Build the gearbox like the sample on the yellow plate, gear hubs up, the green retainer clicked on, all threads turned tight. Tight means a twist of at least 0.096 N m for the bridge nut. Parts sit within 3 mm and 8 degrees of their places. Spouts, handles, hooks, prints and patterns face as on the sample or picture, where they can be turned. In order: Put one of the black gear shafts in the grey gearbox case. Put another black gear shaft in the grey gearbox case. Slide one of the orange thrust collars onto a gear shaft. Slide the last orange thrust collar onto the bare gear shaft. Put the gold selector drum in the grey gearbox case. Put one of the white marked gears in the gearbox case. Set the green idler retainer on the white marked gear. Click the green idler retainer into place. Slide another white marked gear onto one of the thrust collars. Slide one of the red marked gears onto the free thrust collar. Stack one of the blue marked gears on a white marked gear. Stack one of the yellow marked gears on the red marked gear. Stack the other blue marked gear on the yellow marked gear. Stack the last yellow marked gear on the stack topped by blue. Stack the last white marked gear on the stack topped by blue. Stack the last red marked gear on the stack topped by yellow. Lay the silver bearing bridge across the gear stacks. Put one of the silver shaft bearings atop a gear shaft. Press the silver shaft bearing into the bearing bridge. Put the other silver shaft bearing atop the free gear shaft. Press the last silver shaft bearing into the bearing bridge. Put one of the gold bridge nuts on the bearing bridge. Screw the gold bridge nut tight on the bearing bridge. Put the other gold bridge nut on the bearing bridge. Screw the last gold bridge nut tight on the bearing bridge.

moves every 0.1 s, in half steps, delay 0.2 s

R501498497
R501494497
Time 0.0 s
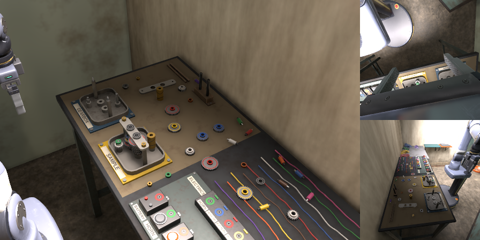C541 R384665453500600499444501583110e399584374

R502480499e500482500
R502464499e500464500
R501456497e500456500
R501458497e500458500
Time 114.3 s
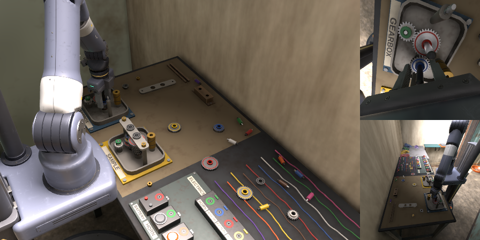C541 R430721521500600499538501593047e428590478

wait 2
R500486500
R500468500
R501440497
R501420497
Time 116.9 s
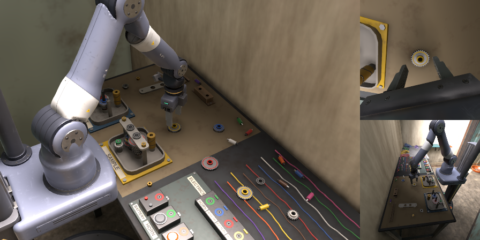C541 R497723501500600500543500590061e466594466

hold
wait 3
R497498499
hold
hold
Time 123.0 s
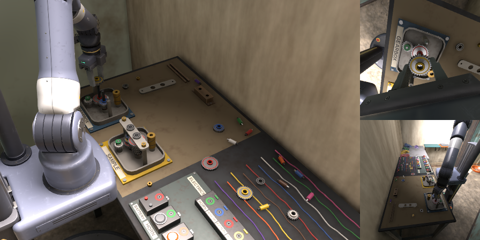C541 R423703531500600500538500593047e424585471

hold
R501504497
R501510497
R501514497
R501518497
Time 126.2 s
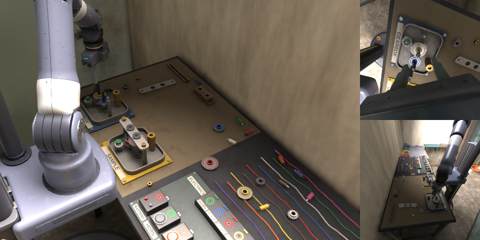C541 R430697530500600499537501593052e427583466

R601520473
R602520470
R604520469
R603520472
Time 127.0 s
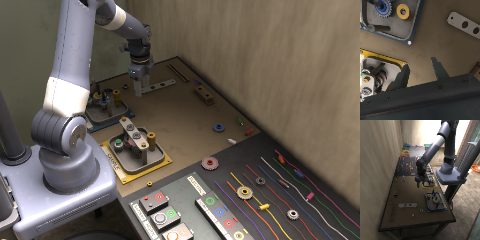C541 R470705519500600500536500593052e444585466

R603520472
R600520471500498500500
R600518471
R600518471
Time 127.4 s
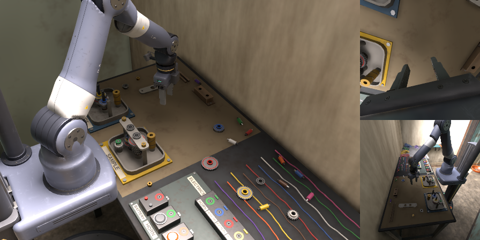C541 R492709514500600500536500593052e456589466

R602520470
R600520471
R600520471
R598520472501498497500
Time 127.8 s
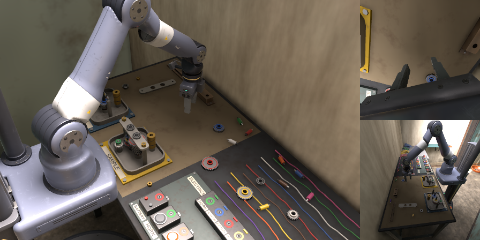C541 R517714507499600500535500594052e472598465

R587526476
R572532477
R544532485
R519526492
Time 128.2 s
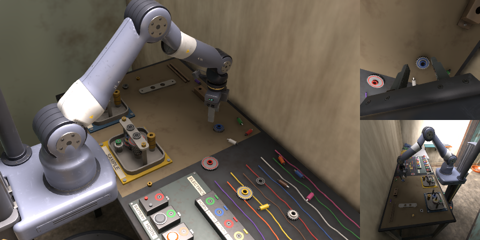C541 R535719503500600500534500594052e481605464

R504514498
hold
hold
hold
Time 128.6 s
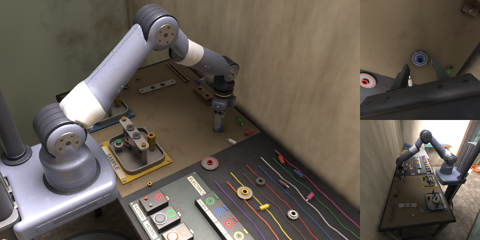C541 R539724501500600500534500594052e486611465

hold
hold
R497498499
hold
R496498497
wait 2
R499506498
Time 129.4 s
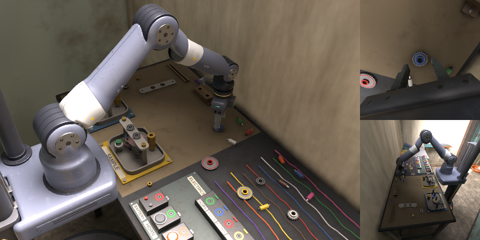C541 R539724501500600500534500594052e486610465

R499518498
R499528498
R499532498
R499528498
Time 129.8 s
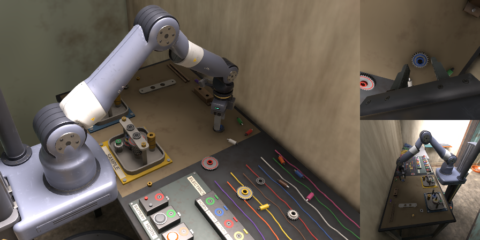C541 R539728501500600500534500594052e487612465

R497520499
R497510499
R499502498
hold
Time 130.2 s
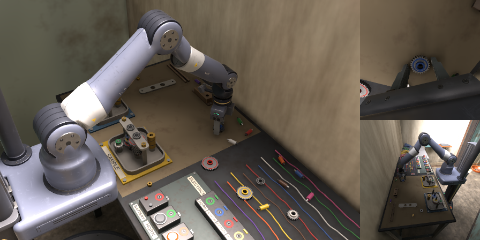C541 R538733501500600500534500594052e489615466

R499498498500500500460
R499498498500500500460
R499498498500500500460
R499500498500500500460
hold
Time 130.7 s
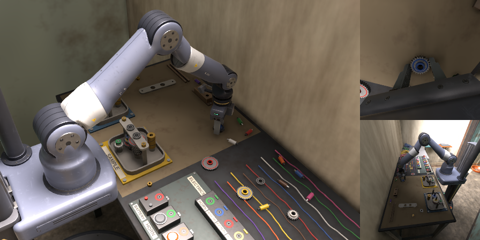C541 R539733501500600500534500594040e489615467

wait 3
R499486498
R497472499
R492450502
R481436503
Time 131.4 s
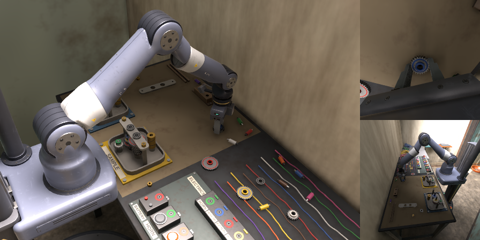C541 R539731501500600500534500594039e488614466

R467444506
R451464510
R433476515
R420478520
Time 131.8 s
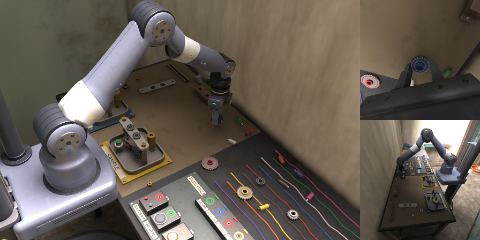C541 R535721502500600500534500594039e483607465

R408476523
R400476525501502502500
R398478525
R400478525
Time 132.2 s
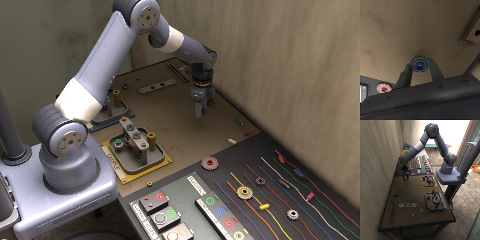C541 R515715508500600500535500594039e470597466

R398478525
R398478525
R400480525500502500500
R400480525
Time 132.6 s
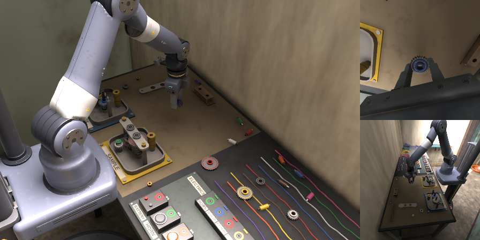C541 R493711513500600500535500594039e457590467

R398478525
R400478525
R400480525499502503500
R398478525
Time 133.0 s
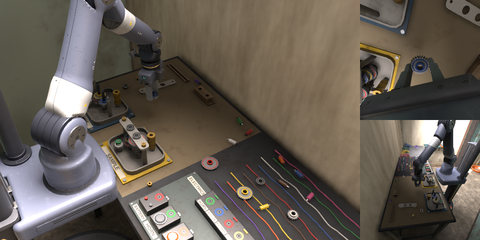C541 R471707519501600500536500593039e445586467

R400478525
R400478525
R398480525
R400480525
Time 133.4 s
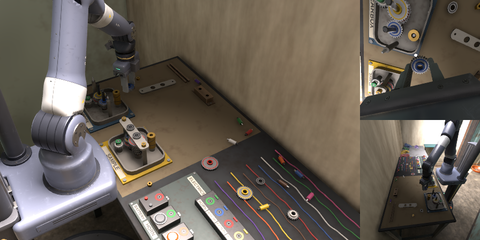C541 R449703525500600499537500593039e434584467

R409488522501502502500
R423498517
R452510512
R478516505
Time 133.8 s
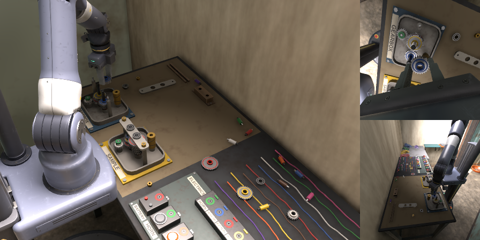C541 R430700529500600499537500593039e427584468

hold
R499502498
hold
hold
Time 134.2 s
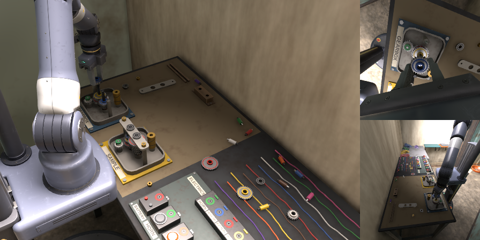C541 R423702531500600500538501593039e424585471

hold
hold
R504500498
hold
R503498496
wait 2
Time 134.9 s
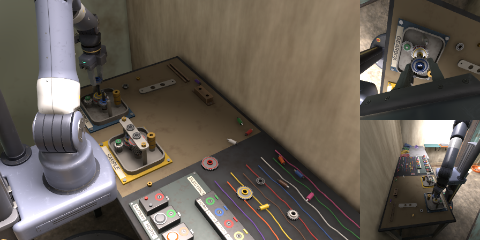C541 R424703531500600500538501593039e424585471

R499504498
R499510498
R501516497
R501520497
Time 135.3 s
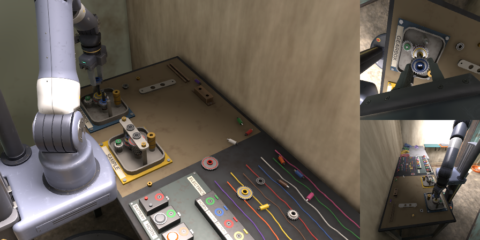C541 R424703531500600500538501593039e424585471

R501528497
R500538500
R502542499
R501540497
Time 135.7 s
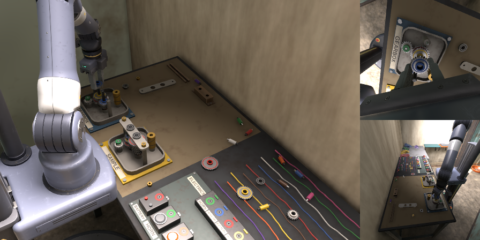C541 R424709531500600499538501593039e424588475

R501528497
R499516498
hold
hold
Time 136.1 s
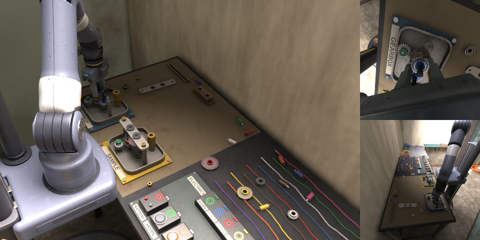C541 R424717531500600499538501593039e424592480

R501502497500500500510
R501502497500500500508
hold
hold
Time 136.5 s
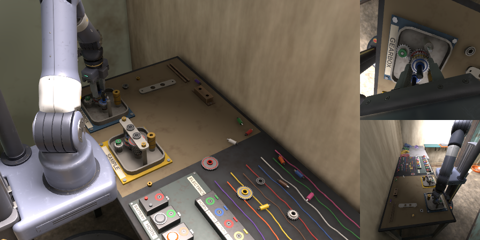C541 R424717531500600500538500593047e424592480

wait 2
R501486497
R499468498
R499442498
R503424496500500500514
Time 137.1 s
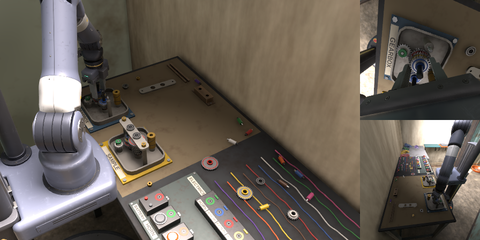C541 R424716531500600500538500593047e424591479

R512422489
R527436479
R549464460
R569488442500498500500
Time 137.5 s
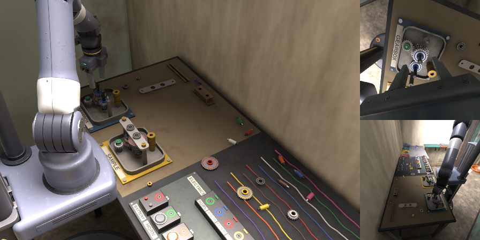C541 R425700530500600500538500593061e426583467

R580502434
R586504431
R587506430
R586506431499498498500
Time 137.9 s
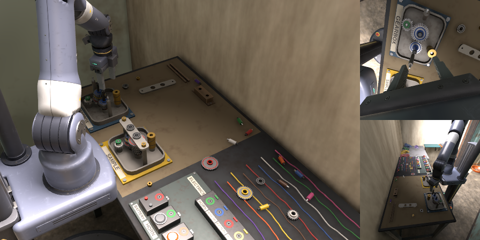C541 R440698518500600500537500593061e432579458

R588506428
R586504428
R586506431
R586510428
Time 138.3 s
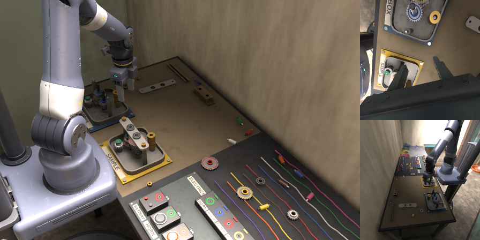C541 R459699503500600500536500593061e438577451

R587512430499498498500
R586514431
R585518429
R586520428
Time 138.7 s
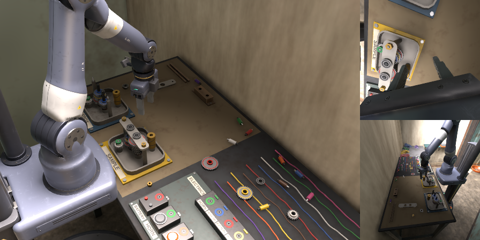C541 R477701488500600500535500594061e445578447

R587520430499498498500
R586518431
R587520430
R586520431
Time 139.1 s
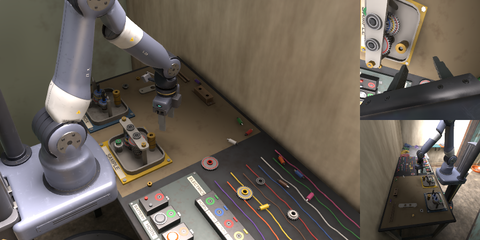C541 R496706473499600500534500594061e456580443

R586520431499498498500
R586518431
R586520431
R584520432
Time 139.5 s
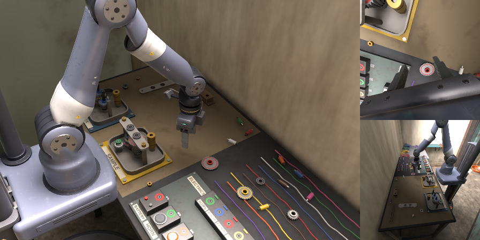C541 R514710458500600500534500594061e469585439

R586520431
R584518432499498498500
R581518431
R582520433
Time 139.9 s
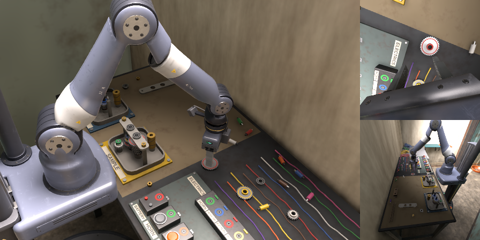C541 R531714445500600500533500594061e478590434

R576524439
R563528448500498500500
R538528466
R517526484
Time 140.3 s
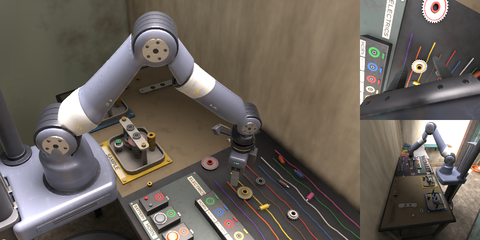C541 R548719431500600500533500595061e490600427

R504514495
hold
hold
hold
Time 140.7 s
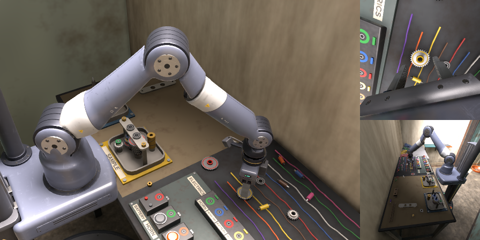C541 R554724426499600500532500595061e495606424

R498498501
hold
R496498502
hold
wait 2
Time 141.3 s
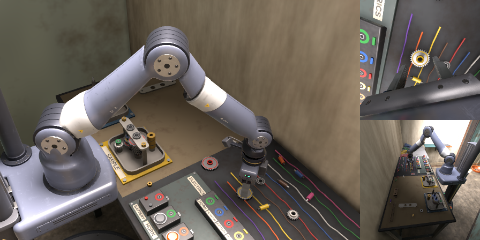C541 R554724427500600500532500595061e495605424

R498508501
R498518501
R498528501
R498532501
R497530499
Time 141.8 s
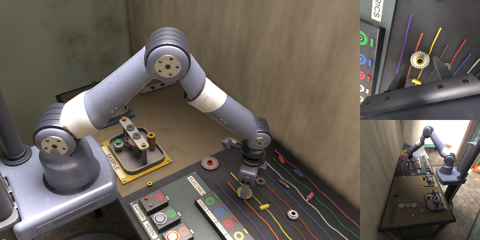C541 R554727427500600500532500595061e497607425

R499522498
hold
R498502501
R498498501499500498460
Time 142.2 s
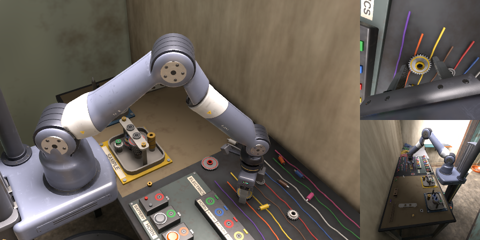C541 R554732427500600500532500595061e499610425

R498498501500500500460
R499498498500500500460
R499498498500500500460
R497498499500500500490
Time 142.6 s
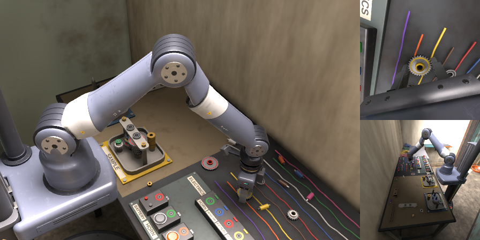C541 R554733427500600500532500595048e499610425

R498498501502500499490
R498498501502500499490
hold
hold
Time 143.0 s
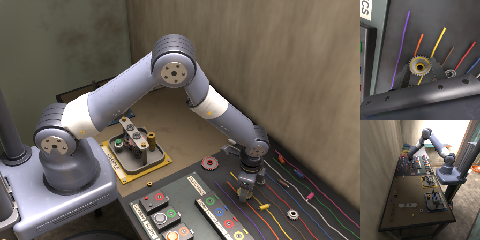C541 R554733427500600500532500595047e499610425

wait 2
R499486498
R497470499
R491450505
R483438511
R471446522
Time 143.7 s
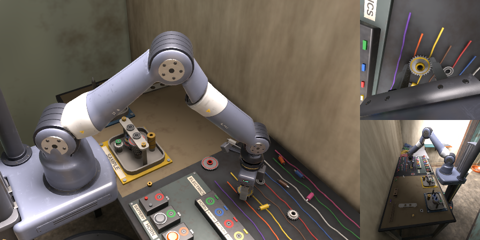C541 R553727428500600501532499595047e496606425

R458466532
R443476542498502501500
R432478550
R422476558
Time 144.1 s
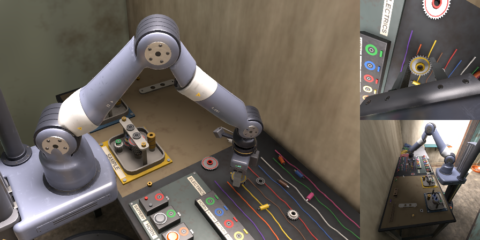C541 R545718434500600500532500595047e488598428

R418476562
R414476564502502499500
R413478565
R414478564501502502500
